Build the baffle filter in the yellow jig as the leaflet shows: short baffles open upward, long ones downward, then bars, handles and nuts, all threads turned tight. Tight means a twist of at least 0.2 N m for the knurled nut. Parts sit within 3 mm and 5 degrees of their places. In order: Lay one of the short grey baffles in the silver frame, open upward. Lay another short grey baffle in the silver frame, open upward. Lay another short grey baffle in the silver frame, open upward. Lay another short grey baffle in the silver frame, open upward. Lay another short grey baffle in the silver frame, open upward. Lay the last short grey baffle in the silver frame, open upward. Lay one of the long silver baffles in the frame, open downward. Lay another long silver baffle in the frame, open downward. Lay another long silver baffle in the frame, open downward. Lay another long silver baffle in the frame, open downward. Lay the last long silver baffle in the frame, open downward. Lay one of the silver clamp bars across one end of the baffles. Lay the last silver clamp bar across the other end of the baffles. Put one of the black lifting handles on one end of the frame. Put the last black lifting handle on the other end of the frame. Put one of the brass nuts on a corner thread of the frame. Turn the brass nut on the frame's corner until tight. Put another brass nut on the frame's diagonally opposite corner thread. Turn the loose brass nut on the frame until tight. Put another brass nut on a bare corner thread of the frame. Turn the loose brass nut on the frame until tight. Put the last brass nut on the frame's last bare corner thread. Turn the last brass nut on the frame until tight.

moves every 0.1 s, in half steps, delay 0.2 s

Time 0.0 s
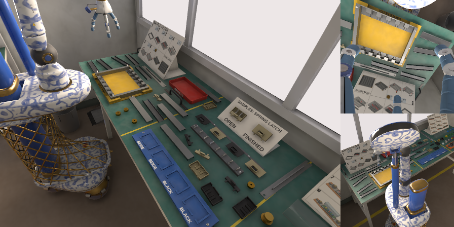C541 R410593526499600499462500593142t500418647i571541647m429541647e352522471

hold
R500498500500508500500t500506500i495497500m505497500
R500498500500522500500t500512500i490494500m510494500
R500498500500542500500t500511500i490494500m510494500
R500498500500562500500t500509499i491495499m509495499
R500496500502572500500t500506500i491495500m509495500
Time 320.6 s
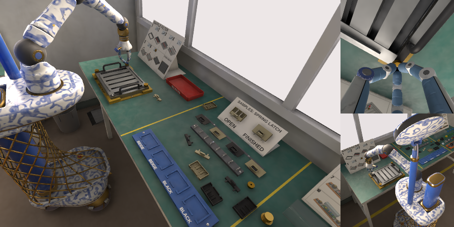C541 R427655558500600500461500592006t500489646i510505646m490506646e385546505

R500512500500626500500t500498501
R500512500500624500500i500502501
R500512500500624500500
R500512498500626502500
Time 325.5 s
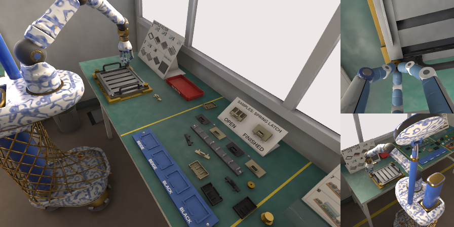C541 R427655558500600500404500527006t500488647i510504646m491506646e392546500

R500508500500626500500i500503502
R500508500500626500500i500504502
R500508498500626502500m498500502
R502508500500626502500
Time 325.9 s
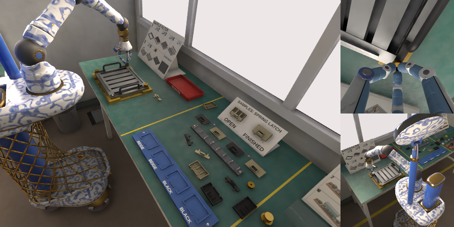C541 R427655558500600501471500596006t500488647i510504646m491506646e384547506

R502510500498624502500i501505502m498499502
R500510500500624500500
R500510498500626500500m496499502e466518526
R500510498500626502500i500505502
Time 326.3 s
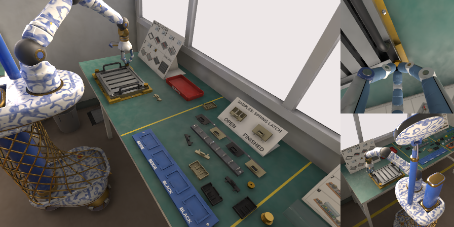C541 R427655558500600500556500583005t500488647i510504646m492506646e379548510

R500510500500626502500
R500510498500624502500m495500502
R500510498500624500500i501505501m495500501
R500510498500626500500
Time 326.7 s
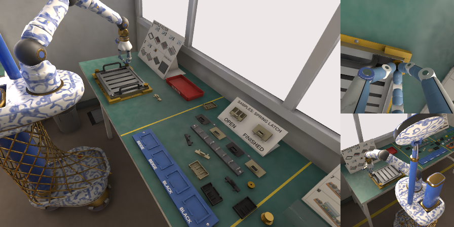C541 R427655558500600501600500508005t500489647i509505647m492506646e373551514

R500510498500626502500i502506502m494500502e471528523
R500510498500626502500i502506502m494500502
R500510498500626502500
R498510498500624502500
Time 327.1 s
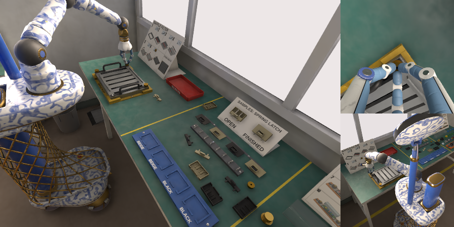C541 R427655558500600500569500427005t500488647i509505646m491505646e367556517

R498508498500616502500
R498508498500576500500i503507503m494501503
R498508498500532500500
hold
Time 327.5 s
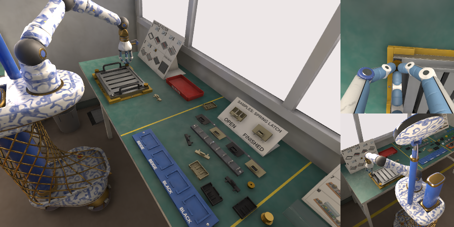C541 R428655558500600501501501400006t500488647i509505646m491505646e364559520

Rt500501499m493501503
hold
R498502498i504507503
R498496498498494500500m493502503
R498496500498452500500i504507503m493502503e502496498
R500498500500406500500i503504502m496502503
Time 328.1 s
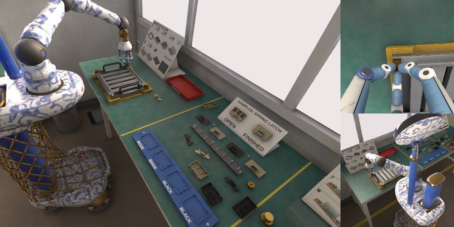C541 R427655558500600500498500400007t500488647i509506646m490505646e364559520

R500498500500384500500i499497499m503500499
R500498500500378500500i498494498m506499498
R500498502500378500500e522482486
R500498500500378500500i498496498
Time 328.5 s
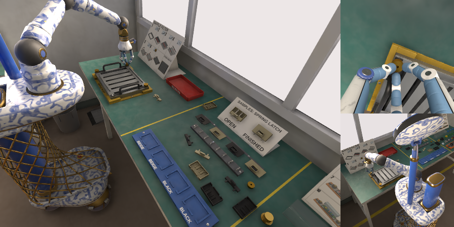C541 R427655557500600500551500414014t500489646i512511649m484507649e366556518

R500498500500378500500
R500500500500378498500
R502500500498378498500
R500500500498378500500
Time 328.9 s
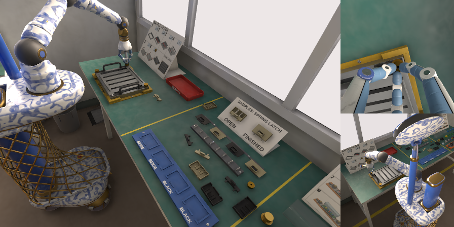C541 R427654558500600500599500486007t500489646i510506647m489506647e371552514

R500498500500378500500e526488484
R500500500500378500500
R500498500498378500500
R502498500498378500500
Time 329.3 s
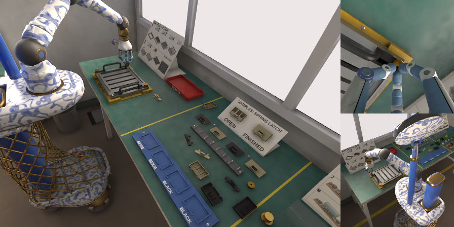C541 R427655558500600500573500568007t500489646i510506646m489506647e376549511

R502500498500378500500
R500500500500378500500
R498500500500378498500e524494484
R500500500500378498500
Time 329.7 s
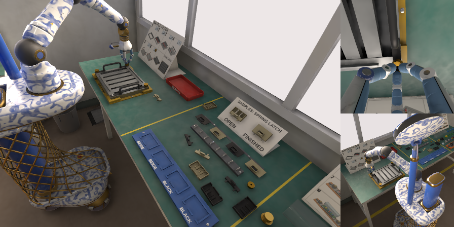C541 R427654557500600500481500598007t500489646i510506646m489506647e385546505

R500500498500378500500
R500500500498378500500
R500500500500380500500
R500500500500388498500e522502486
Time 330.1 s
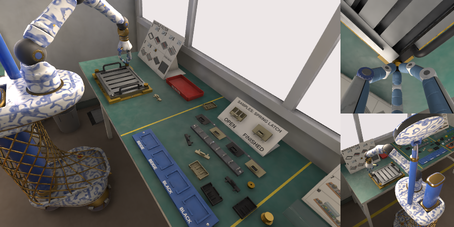C541 R427654557500600500412500547007t500489646i510506646m489506647e391546501

R500506498500428498500
R500514500500480500500
R500512500500544502500
R502512498500596502500
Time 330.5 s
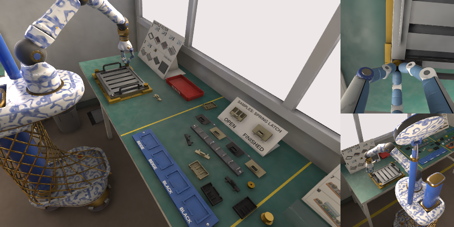C541 R427655558500600500401500486007t500489646i510506646m490505647e393546499

R500512498500620500500t500499501
R500512498498624500500i500501501
R500512498498626502500e466508528
R500512498500626502500m498500501e466510528
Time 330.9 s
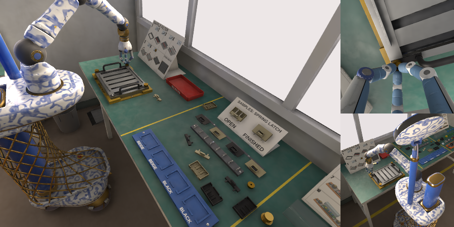C541 R427655558500600501407500538006t500489646i510505646m491506646e390546502

R500512498500626502500
R500512498500626502500t500498501
R500512498500626500500
R500512498500626500500
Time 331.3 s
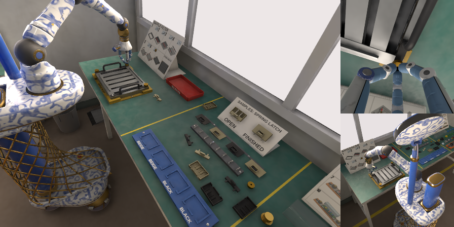C541 R427655558500600500471500596006t500490646i510506646m491506646e384547506

R500512500500626502500t500497502i500501502m497500501
R500512500500624502500e470520525
R500512498500624502500m497499501e468522525
R500512498500626500500
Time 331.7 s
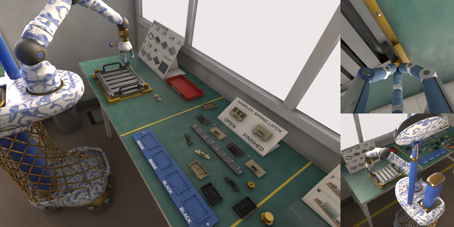C541 R427655558500600500565500576006t500490646i510505647m491506646e377549511

R500512498500626500500t500496501
R500512498500626500500
R498514498500626502500i501502501
R498512498500626502500m499501501
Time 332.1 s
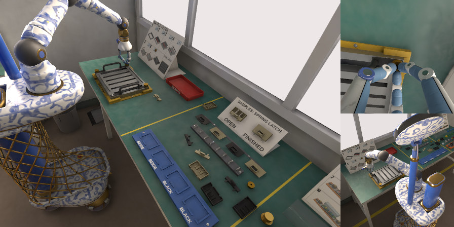C541 R427655558500600501600500508006t500489647i510505647m489505647e372552514

R498512498498624502500i501503501e473530522
R498512500498624502500i501504501e471534523
R498512500500626500500m499502501
R498512500500618500500t500498502
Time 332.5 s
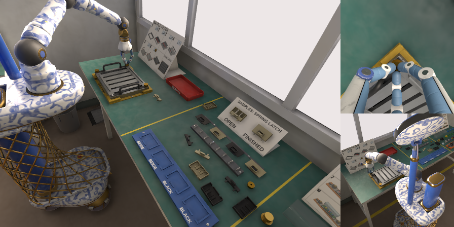C541 R428655557500600500569500427007t500488647i510504647m490505646e367556517

R498512500500576500500i501505501
R500512500500530500500m499502501
Ri500505501
hold
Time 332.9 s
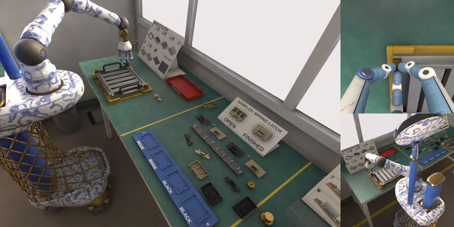C541 R427655558500600500501500400007t500489647i510505646m490505646e363560520

hold
R500504498
R500496498498494500500
R500496500498454500500i501501501m499501501
R500496502500408500500t500498500i500498500m500499500
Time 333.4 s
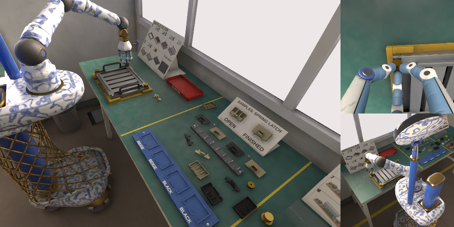C541 R427655557500600500500500400009t500488648i510509647m489506647e363559520

R500496502500384500500t500501499i500497500e516480487
R500498500500378498500t500502498i500497499m501499499
R500500500500378498500t500502499
R502500498498378500500
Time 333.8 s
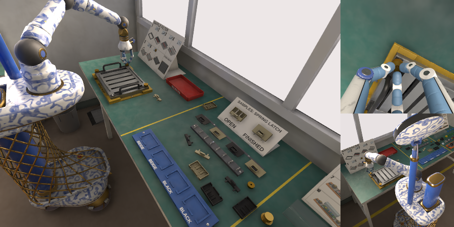C541 R427654558500600500569500428009t500487647i510507647m489506647e366555517

R502498500498378500500
R500498500500378500500e522484484
R500498500500378500500
R500500500500378500500
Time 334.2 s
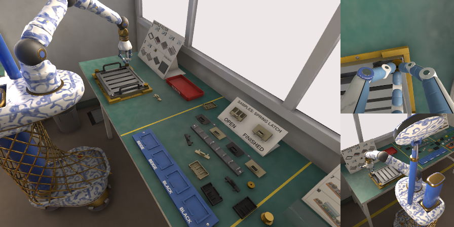C541 R427654558500600500600500508007t500488647i510506647m490505646e372551514

R500500500500378500500
R500500500498378500500
R500500500498378498500
R500500500500378498500e524490484
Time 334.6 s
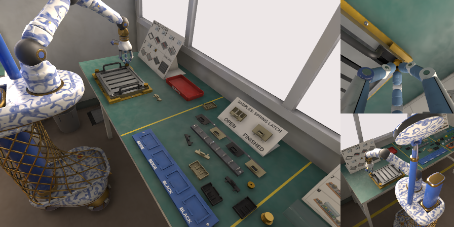C541 R427654557500600500556500583007t500488647i510506647m490505646e378548510

R500500500500378500500
R500498500498378500500
R500498500498378500500
R500500498500378500500
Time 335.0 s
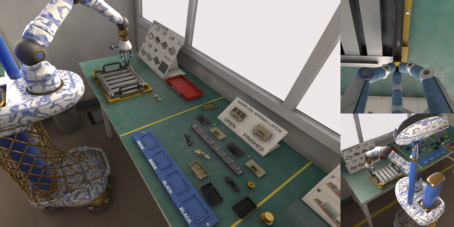C541 R427654558500600500471500596007t500488647i510506647m490505646e384546506

R500500500500378500500e525496482
R500500500500378500500
R500500500500378498500
R500502498500386498500
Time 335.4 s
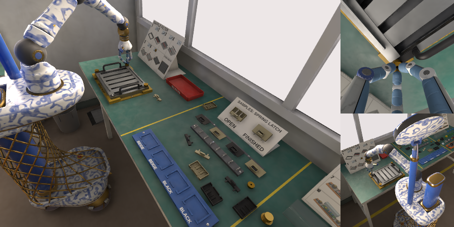C541 R427654558500600500412500547007t500488647i510506647m490505646e388546503

R500508500500428500500
R500514500500482500500
R500510500500546500500
R500510500500594502500
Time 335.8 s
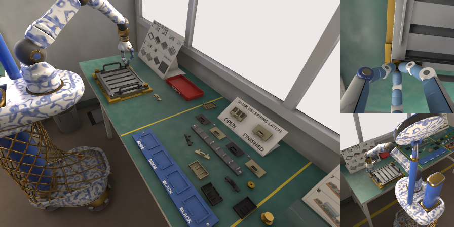C541 R427655558500600500401500485007t500488647i510506646m490506646e394546500

R500510500500620502500m499500501e467504523
R500508500500626500500i499502501
R500508500500626500500
R502508500500624500500i499503502
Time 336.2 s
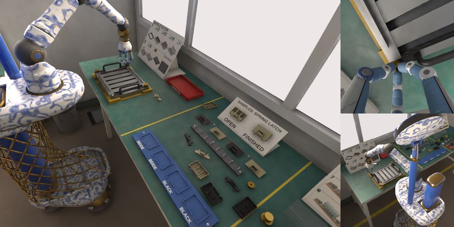C541 R427655557500600500418500557006t500488647i510504646m491506646e388546503

R502510500500626502500
R502510500500626502500i500504502m498499502
R502510500500626500500e466514526
R502510500500626500500e464518528
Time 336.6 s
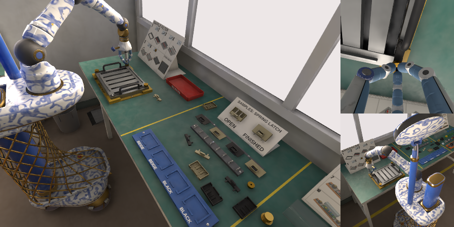C541 R427655558500600501482499598006t500488647i510504646m491506646e384547506

R502510500500626500500i500505501m497499501
R502510498500624502500m496500501
R502510498500624502500
R500510498498626502500i500506502
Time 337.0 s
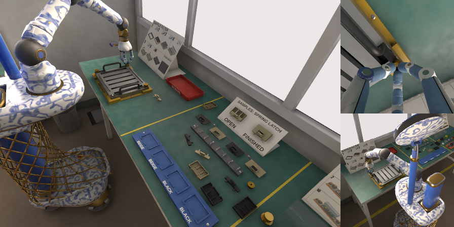C541 R427655558500600501565499576006t500488647i510504646m492506646e377549510

R500510498498626500500m495500502
R502510498500626500500m495499502e467524523
R501510496500626500500m495499502e469526523
R499510496500626502500e473526520
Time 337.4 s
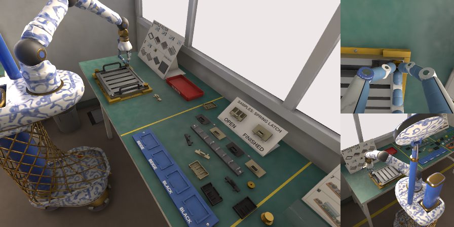C541 R427655558500600500600500497006t500488647i510505646m491506646e372552514

R500510498500626502500i500506502m495500502
R500510498500626502500m495501502
R498510498500624502500
R498510498500616502500
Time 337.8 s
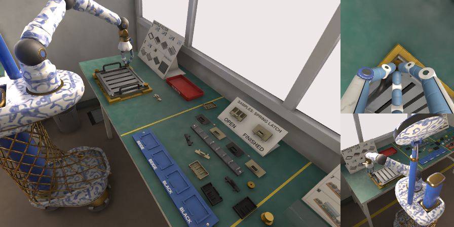C541 R428655558500600501560500420006t500488647i509505646m491504646e367556518

R498510498498576500500i501507502m495502503
R498510498498532500500
Rt500501500
Ri502507502m495503503
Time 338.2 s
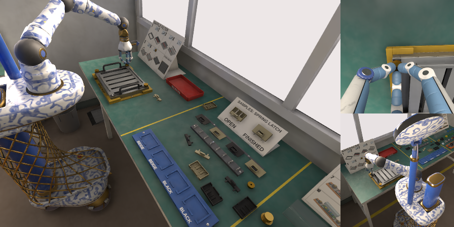C541 R428655558500600500499500400006t500488647i509505646m490504646e364560520

R498508498t500499499i504509502m492505503
R498502498t500492499i510512502m486508502e494504503
R498494498500494500500t500487499i516515502m480512502e494500501
R500492500500456500500t500490500i517512501m481511501e503490495
R500492500500414500500t500496500i506501499m495504499e515480490
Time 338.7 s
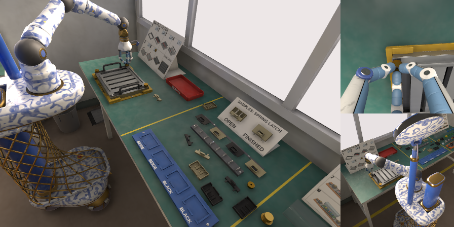C541 R427655557500600500499500400019t500483646i513512647m484508647e363560520

R500498500500390500500i499494499m500501500e518478487
R500498500500386500500m505498499
R500498500500386500500i497496500m505498500
R500498500500386500500m504498500
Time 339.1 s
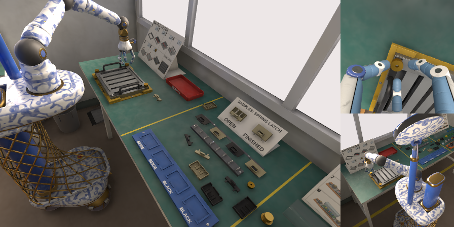C541 R427654557500600500557500418037t500476646i523515647m475514647e366556518

R500500500500386500500i499499500
R500500500500386500500e520486487
R502498500500386498500
R500498500500386498500
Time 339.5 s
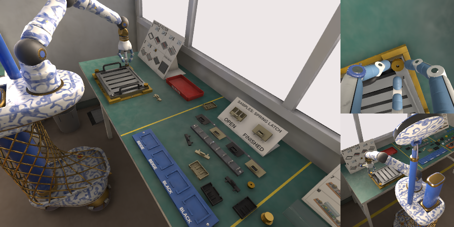C541 R427654557500600500597500477032t500476646i521512647m479512647e370552515

R500500500498386500500
R500500500498386500500
R500500500500386500500
R500500500500394500500e520492487
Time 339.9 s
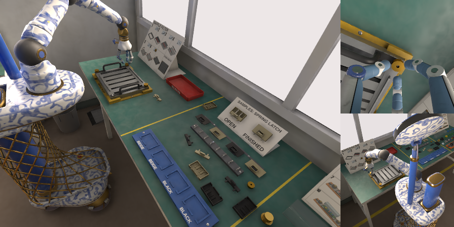C541 R427654557500600500582500557031t500476646i521512647m480512647e375549512

R500508500500432500500
R500518500500474500500
R500518500
R500514500
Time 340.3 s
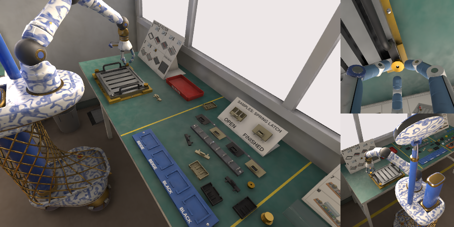C541 R427655558500600500526500597031t500476646i521512647m480512647e379548509

R500510500
R500506500
hold
hold
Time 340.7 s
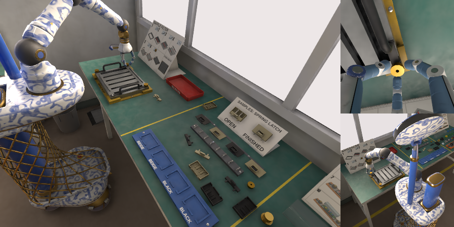C541 R427658558500600500524500597031t500476646i521512647m480512647e380549510

R500502500t500502501i497498500m503498500
R500504500t500504501i495497500m505497500
Rt500505500i495497500
Rt500506500i495497500m502499500
Rt500508496i489494494m511494494
